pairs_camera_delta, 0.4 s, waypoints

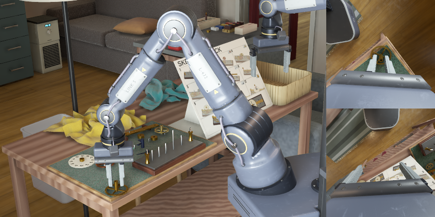R 362 -128 1846, 4 93 37, -96 14 -25, 110. L -138 215 1597, 3 92 38, -100 4 -2, 22. Base. Camera 1632, -4 -93 -37

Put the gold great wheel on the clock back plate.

R: position x=+0 y=+0 z=+0 rotation rx=+0.1 ry=+0.0 rz=+0.0 | L: position x=+0 y=+0 z=+0 grip=-22 | base forward=+0 left=+0 turn_left=+0.0
